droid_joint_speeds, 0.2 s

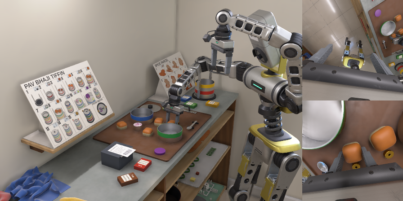R joints 85 68 -105 103 80 -67 1, 428 -347 29, 9 0 -100, 59 -81 5, 48. L joints 158 13 -130 67 -26 106 -141, 389 109 508, 0 0 -100, 0 -100 0, 110. Torso joints 477. Base. Camera 1079 1347 928, -27 -88 -38, -96 30 0

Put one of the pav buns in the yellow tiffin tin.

[0.20, 0.13, 0.14, 0.16, 0.13, -0.30, -0.04, 0.57, 0.01, 0.01, 0.00, 0.01, 0.00, 0.00, 0.00, 0.00, 0.000, 0.000, 0.000, 0.00]
